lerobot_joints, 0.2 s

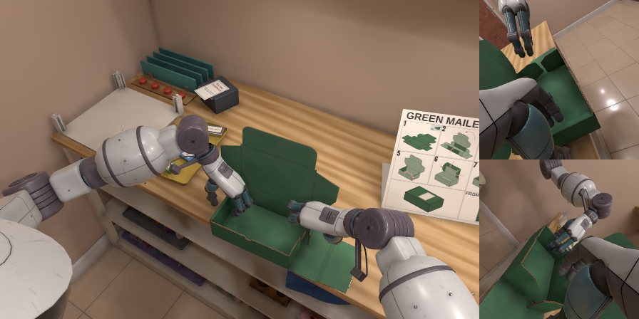R joints 85 56 -64 107 101 -47 -62, 712 -137 922, 35 20 -91, -5 98 20, 80, tips 21 8 153, 30 109 155, 6 108 154. L joints 75 40 -48 101 78 -81 -35, 690 127 860, -3 13 -99, -15 98 13, 47, tips 21 -24 153, 30 -92 154, 6 -92 154. Torso joints 437. Base. Camera 156 -317 1770, 56 40 -72, 55 -84 -4
{"right_j1.pos": 85.2, "right_j2.pos": 56.2, "right_j3.pos": -64.3, "right_j4.pos": 106.8, "right_j5.pos": 100.6, "right_j6.pos": -47.2, "right_j7.pos": -62.2, "right_grip.pos": 67, "right_thumb_x.pos": 21.4, "right_thumb_y.pos": 8.4, "right_thumb_z.pos": 153.3, "right_index_x.pos": 29.9, "right_index_y.pos": 108.7, "right_index_z.pos": 154.7, "right_middle_x.pos": 6.0, "right_middle_y.pos": 108.0, "right_middle_z.pos": 154.5, "left_j1.pos": 75.1, "left_j2.pos": 40.0, "left_j3.pos": -48.5, "left_j4.pos": 100.9, "left_j5.pos": 77.6, "left_j6.pos": -81.2, "left_j7.pos": -34.8, "left_grip.pos": 40, "left_thumb_x.pos": 21.3, "left_thumb_y.pos": -24.2, "left_thumb_z.pos": 153.2, "left_index_x.pos": 29.7, "left_index_y.pos": -91.7, "left_index_z.pos": 154.4, "left_middle_x.pos": 5.8, "left_middle_y.pos": -92.0, "left_middle_z.pos": 154.3, "t1.pos": 436.6, "forward.pos": 0.0, "left.pos": 0.0, "turn_left.pos": 0.0}

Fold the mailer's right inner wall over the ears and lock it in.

{"right_j1.pos": 86.7, "right_j2.pos": 50.0, "right_j3.pos": -65.7, "right_j4.pos": 99.7, "right_j5.pos": 102.5, "right_j6.pos": -49.1, "right_j7.pos": -60.8, "right_grip.pos": 62, "right_thumb_x.pos": 21.3, "right_thumb_y.pos": 11.1, "right_thumb_z.pos": 153.3, "right_index_x.pos": 30.0, "right_index_y.pos": 106.6, "right_index_z.pos": 154.6, "right_middle_x.pos": 5.9, "right_middle_y.pos": 105.0, "right_middle_z.pos": 154.6, "left_j1.pos": 73.3, "left_j2.pos": 39.7, "left_j3.pos": -49.0, "left_j4.pos": 99.9, "left_j5.pos": 76.4, "left_j6.pos": -79.3, "left_j7.pos": -36.2, "left_grip.pos": 46, "left_thumb_x.pos": 21.2, "left_thumb_y.pos": -19.9, "left_thumb_z.pos": 153.2, "left_index_x.pos": 29.7, "left_index_y.pos": -95.9, "left_index_z.pos": 154.4, "left_middle_x.pos": 5.8, "left_middle_y.pos": -96.2, "left_middle_z.pos": 154.3, "t1.pos": 437.1, "forward.pos": -0.2, "left.pos": 0.1, "turn_left.pos": 0.0}
